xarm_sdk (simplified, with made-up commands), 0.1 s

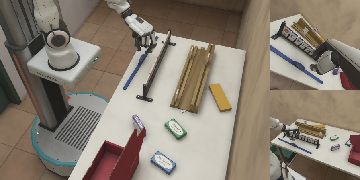R 434 211 114, 9 -20 -98, 99 6 8, 28, tips 21 42 177, 33 91 178, 9 92 178, -14 57 93, -30 55 84. Base. Camera 934 -836 1118, -31 58 -75, 89 45 -2
arm.set_servo_cartesian([434.1, 211.1, 114.0, 175.1, 11.7, 92.4])
arm.set_gripper_position(177)
arm.move_thumb(20.9, 41.7, 176.8)
arm.move_index(33.5, 91.1, 177.9)
arm.move_middle(8.9, 91.5, 177.6)
arm.move_ring(-14.2, 57.0, 93.4)
arm.move_little(-30.3, 55.0, 84.3)
base.move(0.0, 0.0, 0.0)

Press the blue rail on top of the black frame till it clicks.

arm.set_servo_cartesian([417.1, 231.0, 84.3, 176.0, 9.9, 91.5])
arm.move_thumb(20.9, 41.6, 176.9)
arm.move_index(33.5, 91.5, 178.0)
arm.move_middle(9.0, 92.3, 177.7)
arm.move_ring(-14.3, 57.8, 92.9)
arm.move_little(-29.8, 55.1, 84.3)
base.move(0.0, 0.1, 0.0)
